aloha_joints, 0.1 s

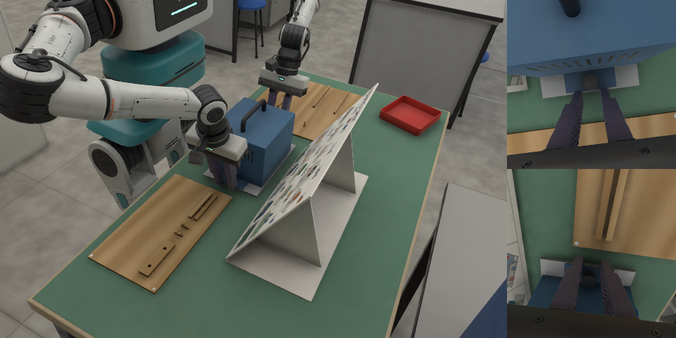R joints 99 55 -117 120 -88 57 -31, 381 -174 23, 0 26 -96, -100 -3 -1, 27. L joints 79 43 -93 118 81 -70 -13, 376 86 23, 0 -26 -96, -100 -3 1, 27. Torso joints 386. Base. Camera 770 -787 686, -35 68 -65, 87 50 5
[1.371, 0.753, -1.625, 2.064, 1.416, -1.213, -0.224, 0.21, 1.721, 0.967, -2.039, 2.086, -1.530, 0.994, -0.546, 0.21, 0.386, 0.000, 0.000, 0.000]

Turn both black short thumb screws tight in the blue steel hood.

[1.367, 0.717, -1.626, 2.079, 1.392, -1.222, -0.168, 0.21, 1.711, 0.916, -2.023, 2.053, -1.519, 0.996, -0.528, 0.21, 0.386, 0.000, 0.000, 0.000]
